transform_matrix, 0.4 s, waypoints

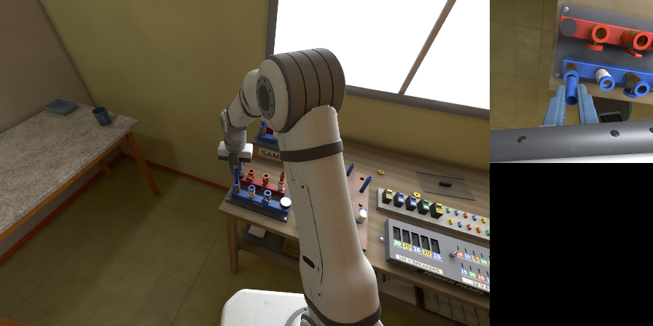R 548 230 134, -1 0 -100, -6 -100 0, 14. Base. Camera 4 157 743, 69 5 -72, 8 -100 0
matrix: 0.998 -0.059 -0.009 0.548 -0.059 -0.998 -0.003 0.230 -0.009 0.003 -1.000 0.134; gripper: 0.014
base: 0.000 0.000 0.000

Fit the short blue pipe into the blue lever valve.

matrix: 0.998 -0.059 -0.003 0.547 -0.059 -0.998 0.002 0.230 -0.004 -0.001 -1.000 0.128; gripper: 0.000
base: 0.000 0.000 -0.001
